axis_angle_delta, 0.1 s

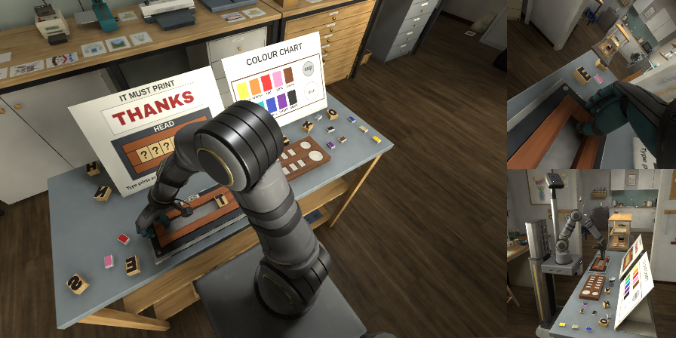R 356 229 37, -2 -1 -100, 1 100 -1, 29, tips 12 16 105, 18 57 106, 3 58 105. Base. Camera 3 122 665, 51 -30 -80, -50 -86 0

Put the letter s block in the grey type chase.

position: -0.1 0.2 1.6; gripper: 4.7; thumb: 0.1 -0.7 0.0; index: 0.0 1.1 0.0; middle: 0.0 1.1 0.0
base: 0.0 0.0 0.0
